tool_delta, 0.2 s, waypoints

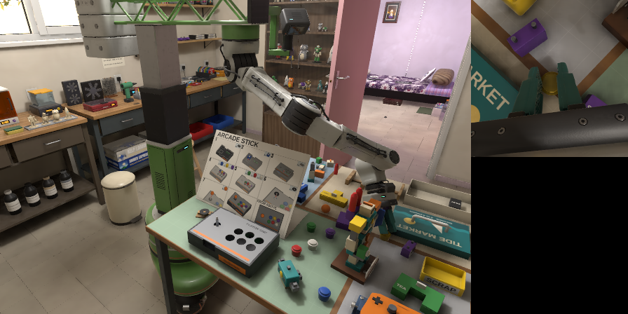R 501 643 768, 16 77 -61, -97 0 -26, 23. Base. Camera 686, 0 43 90, 100 1 0

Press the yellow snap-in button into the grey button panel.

R513500485500500500477
